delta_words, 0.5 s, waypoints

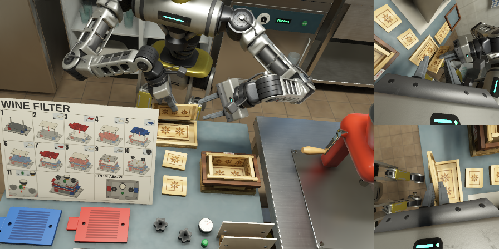R 44 768 738, 47 88 -3, 8 -8 -99, 11. L 131 664 636, -67 70 23, -37 -59 72, 38. Base. Camera 883, 9 76 65, 99 -12 0

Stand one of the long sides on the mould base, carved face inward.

R right 1 down 18 away 7 tipaway 4 cw 4 close 11 L right 0 tipaway 0 B500500500
